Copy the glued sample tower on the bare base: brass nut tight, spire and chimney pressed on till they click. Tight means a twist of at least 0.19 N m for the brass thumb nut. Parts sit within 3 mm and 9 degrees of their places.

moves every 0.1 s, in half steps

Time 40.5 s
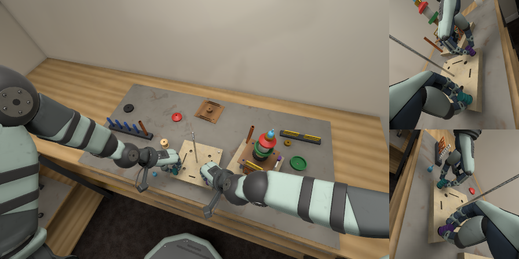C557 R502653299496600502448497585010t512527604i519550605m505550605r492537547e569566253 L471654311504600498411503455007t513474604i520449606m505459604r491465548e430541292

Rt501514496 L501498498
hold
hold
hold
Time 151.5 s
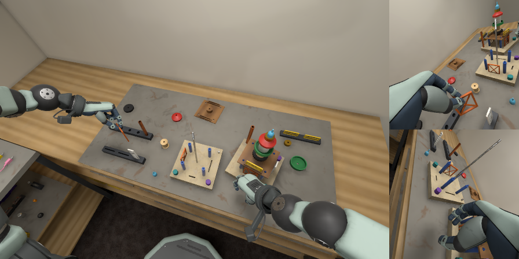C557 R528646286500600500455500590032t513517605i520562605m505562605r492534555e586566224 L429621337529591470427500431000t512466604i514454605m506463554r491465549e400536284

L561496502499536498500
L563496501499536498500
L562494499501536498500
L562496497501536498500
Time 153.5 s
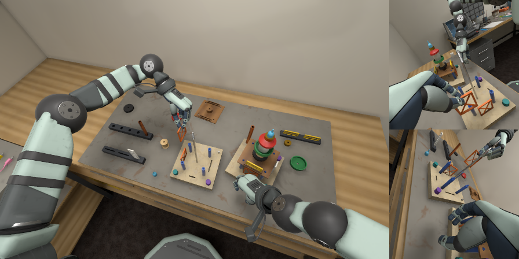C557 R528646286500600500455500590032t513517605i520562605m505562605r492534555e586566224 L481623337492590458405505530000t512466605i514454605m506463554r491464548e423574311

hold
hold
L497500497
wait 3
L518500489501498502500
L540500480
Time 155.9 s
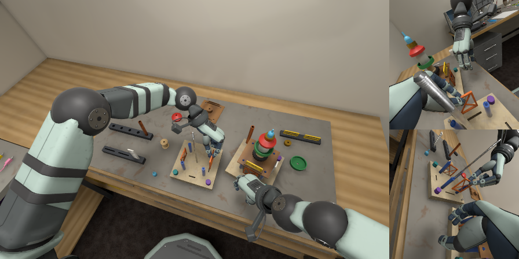C557 R528646286500600500455500590032t513517605i520562605m505562605r492534555e586566224 L505637316491591460403501523000t513466605i514454605m506463554r491464548e445562301

L492524500
L492518502
L494514500
L496510499
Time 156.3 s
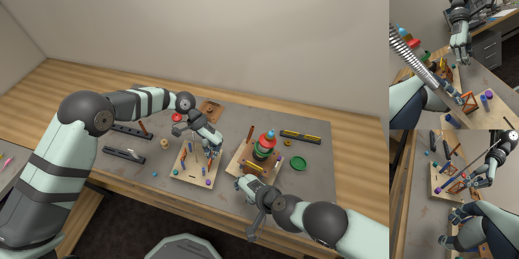C557 R528646286500600500455500590032t513517605i520562605m505562605r492534555e586566224 L504642317491591460403501523000t513466605i514454605m506463554r491464548e445565302

hold
hold
hold
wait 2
L496498499
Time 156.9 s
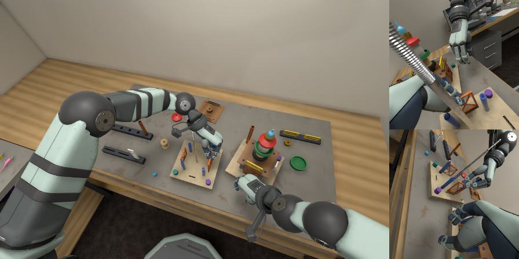C557 R528646286500600500455500590032t513517605i520562605m505562605r492534555e586566224 L504643317491591460403501523000t513466605i514454605m506463554r491464548e446565302

hold
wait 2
L498500499
L498504499
L498506499
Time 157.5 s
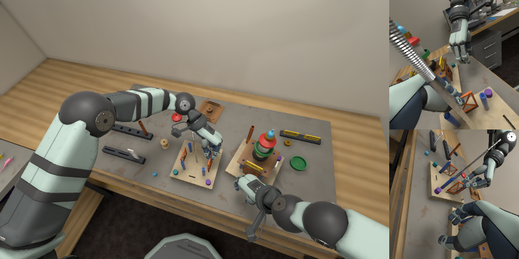C557 R528646286500600500455500590032t513517605i520562605m505562605r492534555e586566224 L504643317491591460403501523000t513466605i514454605m506463554r491464548e445565303

L498506499
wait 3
L497500497
hold
L498502499
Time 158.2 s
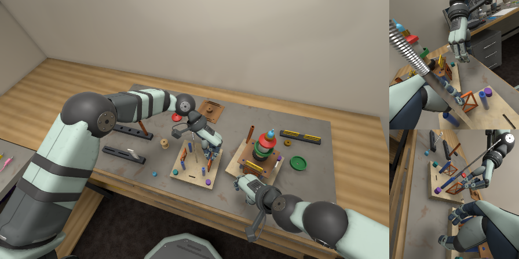C557 R528646286500600500455500590032t513517605i520562605m505562605r492534555e586566224 L504644317491591460403501523000t513466605i514454605m506463554r491464548e446566303

hold
L497502497
hold
L499502498
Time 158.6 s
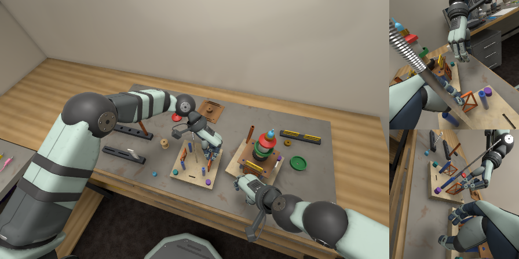C557 R528646286500600500455500590032t513517605i520562605m505562605r492534555e586566224 L504645317491591460403501523000t513466605i514454605m506463554r491464548e446566303

hold
hold
hold
L497502497
L497506497
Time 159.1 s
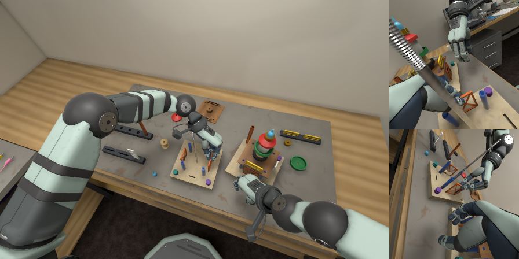C557 R528646286500600500455500590032t513517605i520562605m505562605r492534555e586566224 L504645317491591460403501523000t513466605i514454605m506463554r491464548e446567303

L497508497
L495506497
L496504499
L498504501
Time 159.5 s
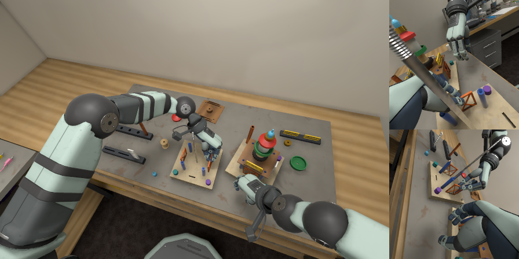C557 R528646286500600500455500590032t513517605i520562605m505562605r492534555e586566224 L504647317491591460403501523000t513466605i514454605m506463554r491464548e446568303

hold
Lt502493498i501506498
Lt500498499i500502499
Lt500501500i500499500
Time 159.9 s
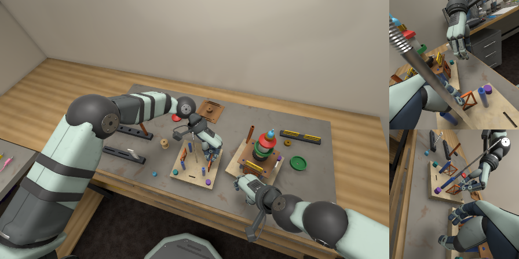C557 R528646286500600500455500590032t513517605i520562605m505562605r492534555e586566224 L504647317491591460403501523000t513466605i514453606m506463554r491464548e446568303

hold
Lt500501500i500499500
Lt500501500i500499500
Lt500503500i499497500
Lt500507500i499494500m500500502r500501502
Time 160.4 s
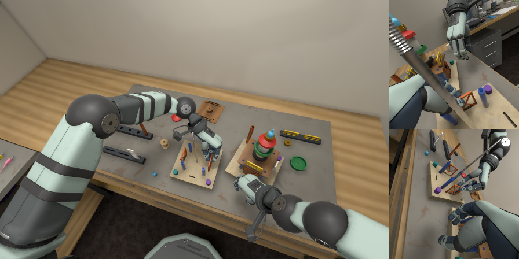C557 R528646286500600500455500590032t513517605i520562605m505562605r492534555e586566224 L504647317491591460403501523000t512469605i513451606m506463554r491464548e446568303

Lt500508500i499493500m500502503r500501504
Li499496500m500501506r500501504
Li500499500r500501505
hold
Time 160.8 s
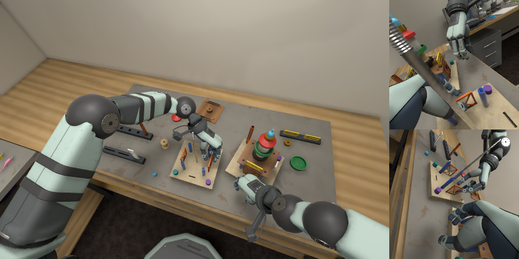C557 R528646286500600500455500590032t513517605i520562605m505562605r492534555e586566224 L504647317491591460403501523008t512476605i513446606m506464560r491466553e446568303

Lm500500502r500501503
hold
Lm499499502
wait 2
L497488497
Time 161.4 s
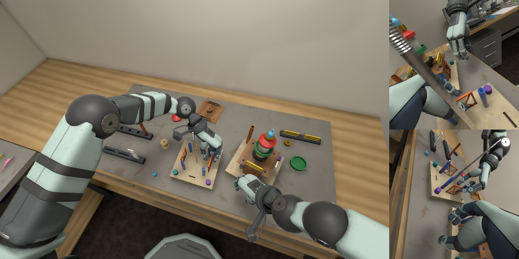C557 R528646286500600500455500590032t513517605i520562605m505562605r492534555e586566224 L504647317491591460403501523009t512476605i513446606m505463562r491466555e446568303

L496474499
L498462499
L500456500
L503456512498496501500
